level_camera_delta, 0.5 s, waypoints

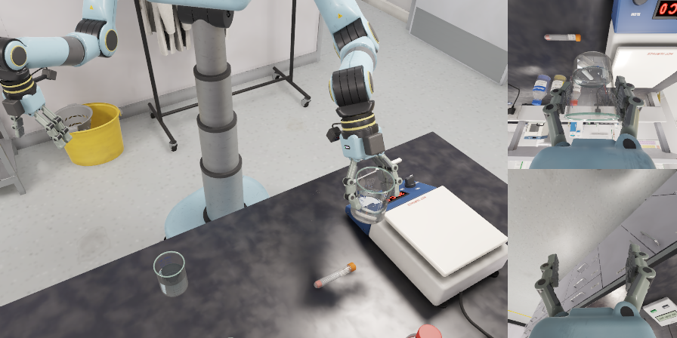R -529 645 829, 0 100 0, 96 0 -29, 104. L 225 625 593, 23 86 -46, 90 -1 44, 73. Camera 805, -1 67 74, 100 2 0

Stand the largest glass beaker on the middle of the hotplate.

R500500500500500500500 L631500489500468499481
